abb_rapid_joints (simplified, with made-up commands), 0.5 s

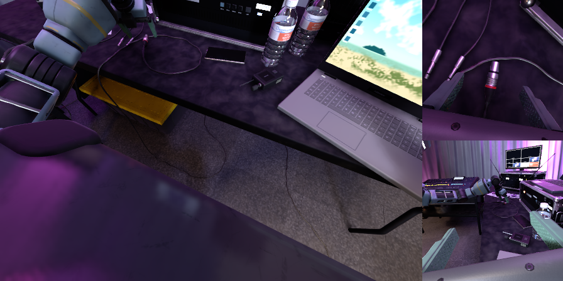R joints 91 38 -8 91 -57 84 -51, 559 -225 268, 4 100 -7, 98 -3 17, 110. L joints 102 47 -34 65 43 -91 29, 692 541 43, 38 21 -90, 49 -87 1, 86. Torso joints 222. Head 25 61. Camera 229 28 351, 44 21 -88, 43 -90 0
T_ROB_R: MoveAbsJ [90.8,37.6,-8.4,90.6,-56.8,84.2,-51.2], v10, fine, tool0;
T_ROB_R: g_MoveTo 110.0;
T_ROB_L: MoveAbsJ [102.1,47.0,-33.7,64.9,43.5,-90.5,29.0], v10, fine, tool0;
T_ROB_L: g_MoveTo 85.7;
Set_torso [221.6];
Set_head [25.4,61.2];

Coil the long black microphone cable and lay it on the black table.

T_ROB_R: MoveAbsJ [91.0,37.3,-8.7,90.1,-57.0,84.3,-51.3], v10, fine, tool0;
T_ROB_L: MoveAbsJ [100.8,44.7,-34.1,58.4,42.3,-84.6,26.4], v80, fine, tool0;
T_ROB_L: g_MoveTo 36.2;
